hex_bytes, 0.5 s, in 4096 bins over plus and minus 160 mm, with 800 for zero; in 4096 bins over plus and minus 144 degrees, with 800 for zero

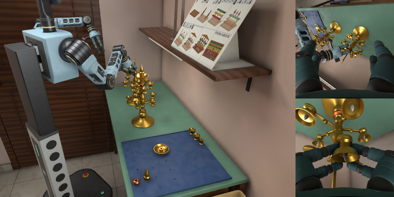R -134 531 1477, 28 87 41, -83 0 56, 15, tips 19 -15 109, 19 16 109, -19 11 107, -19 -11 107. L -354 362 1527, 41 81 -43, -7 50 86, 112, tips 19 66 131, 19 -66 131, -19 -66 131, -19 66 131. Base. Camera 782, 0 45 89, 100 1 0

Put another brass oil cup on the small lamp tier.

7F67F37F48127FD820AF580072A8378008E48468008BB826800745826800800800800800800000800800800800800800800800800800800800800800800
